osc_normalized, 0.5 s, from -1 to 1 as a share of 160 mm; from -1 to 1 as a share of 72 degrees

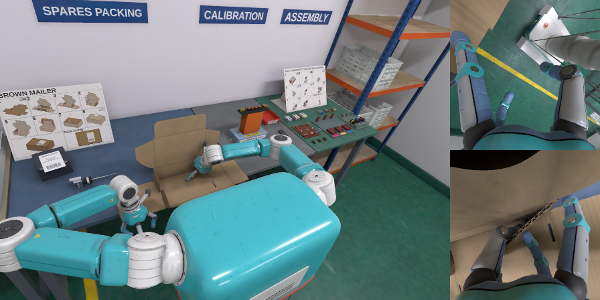R 529 -82 808, 52 5 -85, -76 -43 -49, 0, tips 0 -10 124, 76 0 122, 0 1 120, -76 0 122. L 309 239 814, -13 -16 -98, -6 -98 17, 66, tips 0 40 123, 94 0 111, 0 -40 123, -96 0 108. Base. Camera -255 329 1663, 64 -45 -63, -48 -87 14

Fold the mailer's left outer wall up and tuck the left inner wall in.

[0.000, 0.000, 0.000, 0.000, 0.000, 0.000, 1.00, 0.000, 0.000, 0.000, 0.000, 0.000, 0.000, 0.000, 0.000, 0.000, 0.000, 0.000, 0.000, -0.155, -0.011, -0.022, -0.034, 0.009, -0.180, -0.05, 0.000, 0.000, 0.000, 0.000, 0.000, 0.000, 0.000, 0.000, 0.000, 0.000, 0.000, 0.000, 0.000, 0.000, 0.000]
